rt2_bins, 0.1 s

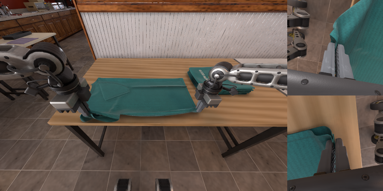R 426 -279 854, -4 0 -100, -100 -1 4, 4. L 342 219 944, 1 0 -100, 100 0 1, 4. Base. Head 0 45. Camera 121 0 1253, 71 0 -71, 0 -100 0

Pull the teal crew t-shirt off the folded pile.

0 131 128 129 128 128 128 241 136 128 132 128 127 128 240 128 128 128 128 128
